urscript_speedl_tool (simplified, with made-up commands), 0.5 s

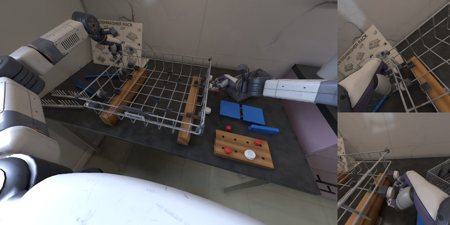R 240 422 515, -72 66 21, 28 0 96, 17, tips 15 25 124, 15 68 125, 7 45 63, -10 42 56, -22 42 51. L -287 342 665, 0 100 0, -27 0 -96, 5, tips 15 -32 124, 16 -61 126, 6 -44 74, -10 -40 66, -22 -39 60. Base. Camera 509, 0 79 62, 100 0 0

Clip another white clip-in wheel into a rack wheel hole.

right: speedl(in_tool([0.005, -0.002, 0.004, 0.00, 0.00, 0.00]), a=5)
right: rq_move(249)
right: set_thumb([-0.003, -0.019, 0.006])
right: set_index([-0.003, 0.022, 0.006])
right: set_middle([0.000, 0.000, 0.000])
right: set_ring([0.000, 0.000, 0.000])
right: set_little([0.000, 0.000, 0.000])
left: speedl(in_tool([0.001, -0.001, 0.001, 0.00, 0.00, 0.00]), a=5)
left: rq_move(241)
left: set_thumb([0.000, 0.000, 0.000])
left: set_index([-0.002, -0.001, 0.002])
left: set_middle([0.000, 0.000, 0.000])
left: set_ring([0.000, 0.000, 0.000])
left: set_little([0.000, 0.000, 0.000])
set_base([0.000, 0.000, 0.000])
